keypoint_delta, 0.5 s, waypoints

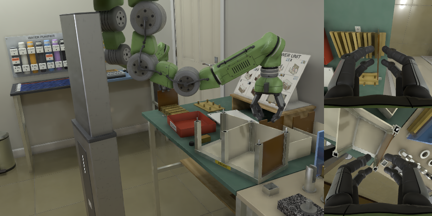R 360 385 1033, 0 100 0, 88 0 -48, 29, tips 18 -23 147, 18 23 147, -18 23 147, -18 -23 146. L -12 476 1880, 0 100 0, -38 0 92, 17, tips 19 16 147, 18 -17 146, -18 -17 146, -18 16 146. Base. Camera 621, -2 30 95, 100 6 0

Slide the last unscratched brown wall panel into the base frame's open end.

R500500500496500502504500498t500500500i500500500m500500500r500500500 L500509500507500484494500515t500490500i500508500m500508500r500491500 B500500500
